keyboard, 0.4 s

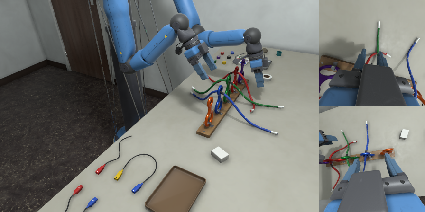R 172 452 891, 50 83 -25, -54 7 -84, 75. L 442 584 1008, 26 95 -19, -36 -9 -93, 35. Base. Camera 1442, -4 56 83, 100 6 0

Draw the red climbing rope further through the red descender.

L> a56 r39 w46 k1 e5 j13
